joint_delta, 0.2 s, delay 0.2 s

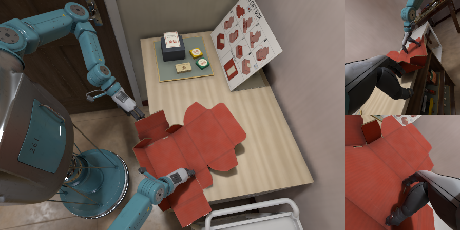R joints 67 33 -89 83 41 -41 44, 563 -125 835, 3 1 -100, 91 42 3, 96, tips 15 -12 122, 21 104 125, 4 106 125. L joints 55 62 -83 133 17 -45 54, 391 137 918, 18 -14 -97, -77 60 -23, 48, tips 15 -16 124, 21 -78 126, 4 -78 125. Torso joints 346. Base. Camera 527 -261 1704, 4 45 -89, 100 -7 1

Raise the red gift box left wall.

R496486489470525508479491t501505501i500502500m501499501 L459478463568452381538499t500500500i500500500m500501500 B500500500
